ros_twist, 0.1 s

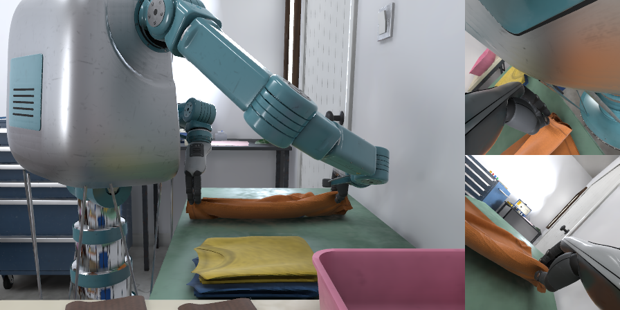R 442 -397 843, 35 35 -87, 64 58 50, 0, tips 15 42 122, 21 56 125, 5 57 124. L 175 -148 845, 11 11 -99, 67 73 16, 0, tips 13 -44 122, 21 -55 124, 5 -54 125. Base. Camera -451 -872 1097, 72 68 -15, 69 -73 1

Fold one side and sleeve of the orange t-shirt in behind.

right_twist: {linear: {x: 0.037, y: 0.042, z: 0.098}, angular: {x: 0.00, y: 0.00, z: 0.00}}
right_gripper: {position: 0.000}
right_thumb: {thumb_x: 0.000, thumb_y: 0.000, thumb_z: 0.000}
right_index: {index_x: 0.000, index_y: 0.000, index_z: 0.000}
right_middle: {middle_x: 0.000, middle_y: 0.000, middle_z: 0.000}
left_twist: {linear: {x: 0.050, y: 0.060, z: 0.098}, angular: {x: -0.11, y: 0.20, z: -0.01}}
left_gripper: {position: 0.000}
left_thumb: {thumb_x: 0.000, thumb_y: 0.000, thumb_z: 0.000}
left_index: {index_x: 0.000, index_y: 0.000, index_z: 0.000}
left_middle: {middle_x: 0.000, middle_y: 0.000, middle_z: 0.000}
cmd_vel: {linear: {x: 0.000, y: 0.000}, angular: {z: 0.00}}
